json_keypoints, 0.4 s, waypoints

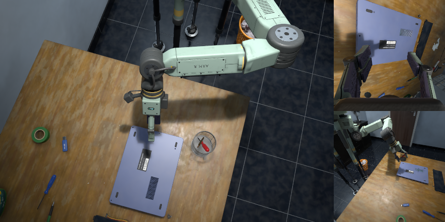R 552 -494 167, 48 -29 -83, 70 -44 56, 70. Camera 737 -540 1067, -23 12 -97, 47 88 0
{"arm": {"points": [494.4, -458.7, 266.3, 520.7, -473.8, 141.8, 583.7, -513.2, 192.3]}}

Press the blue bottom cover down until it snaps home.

{"done": true}
